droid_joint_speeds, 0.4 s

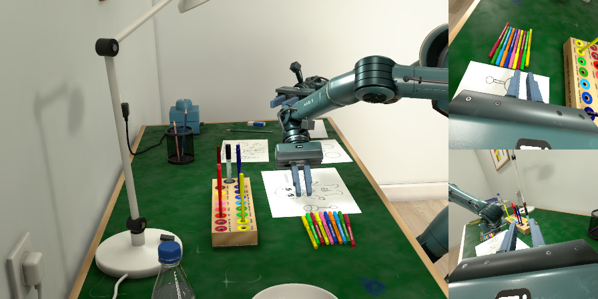R joints 30 54 -32 104 -48 29 -68, 539 -164 178, 54 84 0, 84 -54 -1, 26. L joints 98 0 -127 67 93 -106 -25, 502 153 50, -6 76 -65, 100 7 0, 14. Torso joints 266. Base. Camera 624 1404 594, 5 -94 -33, -100 -3 -4

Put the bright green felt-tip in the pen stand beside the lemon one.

[0.00, 0.00, 0.00, 0.00, 0.00, 0.00, 0.00, 0.76, -0.10, 0.14, -0.07, 0.11, -0.12, 0.13, 0.06, 0.87, 0.000, 0.000, 0.000, 0.000]
